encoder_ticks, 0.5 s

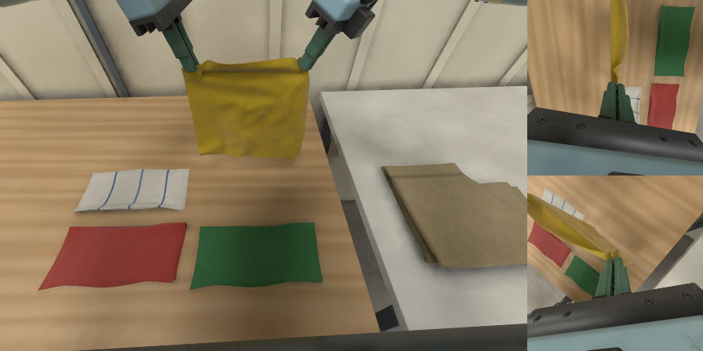R joints 136 28 -97 74 -63 75 0, 612 -105 1121, 15 40 -91, 72 -67 -17, 2. L joints 131 19 -88 59 110 -94 -61, 613 104 1123, 1 -24 -97, -97 24 -7, 2. Torso joints 421. Base. Head -3 50. Camera 183 -5 1323, 64 -3 -77, -5 -100 0
3593,2370,946,2889,1328,2901,2046,2,3543,2265,1047,2725,3300,977,1355,2,421,0,0,2048,2015,2622

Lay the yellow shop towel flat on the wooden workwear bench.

3594,2370,946,2889,1327,2903,2048,0,3544,2264,1047,2722,3299,975,1353,1,421,-2,25,2048,2015,2623
